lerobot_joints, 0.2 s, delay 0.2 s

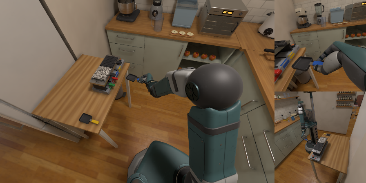R joints -48 31 121 -31 63, 441 474 91, -3 76 -65, 100 4 0, 5, tips 15 31 124, 16 59 126, 7 45 63. Torso joints 639. Base. Head 33 56. Camera 1 212 698, 47 30 -83, 54 -84 0
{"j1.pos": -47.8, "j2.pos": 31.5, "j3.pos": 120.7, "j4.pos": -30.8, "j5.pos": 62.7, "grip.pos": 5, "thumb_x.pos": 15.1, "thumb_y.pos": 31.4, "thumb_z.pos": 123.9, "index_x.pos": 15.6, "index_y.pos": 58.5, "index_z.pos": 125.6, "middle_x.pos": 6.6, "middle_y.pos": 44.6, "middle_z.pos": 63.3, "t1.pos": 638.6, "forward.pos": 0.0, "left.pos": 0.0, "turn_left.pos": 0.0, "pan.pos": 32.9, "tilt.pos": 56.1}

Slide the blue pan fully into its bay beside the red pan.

{"j1.pos": -47.9, "j2.pos": 31.4, "j3.pos": 120.9, "j4.pos": -30.9, "j5.pos": 62.7, "grip.pos": 0, "thumb_x.pos": 17.4, "thumb_y.pos": 50.4, "thumb_z.pos": 117.7, "index_x.pos": 18.7, "index_y.pos": 39.7, "index_z.pos": 118.3, "middle_x.pos": 6.6, "middle_y.pos": 44.6, "middle_z.pos": 63.2, "t1.pos": 638.6, "forward.pos": 62.1, "left.pos": 0.1, "turn_left.pos": 0.2, "pan.pos": 32.9, "tilt.pos": 56.1}
